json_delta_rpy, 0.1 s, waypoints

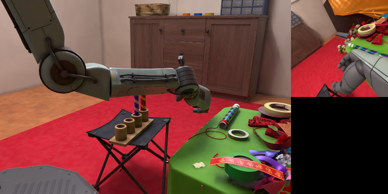R 615 290 457, -13 84 -52, 97 0 -25, 52, tips 19 21 149, 27 92 150, 5 92 150, -16 92 145. Camera 285 -566 765, 17 93 -31, 98 -18 0

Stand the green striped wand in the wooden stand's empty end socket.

{"arm": {"position": {"x": 31.4, "y": -15.1, "z": 4.6}, "rotation": {"roll": -9.1, "pitch": -0.1, "yaw": -3.0}, "thumb": {"thumb_x": 0.1, "thumb_y": -0.3, "thumb_z": 0.0}, "index": {"index_x": 0.0, "index_y": 0.1, "index_z": 0.0}, "middle": {"middle_x": 0.0, "middle_y": 0.1, "middle_z": 0.0}, "ring": {"ring_x": 0.0, "ring_y": 0.1, "ring_z": 0.0}}}
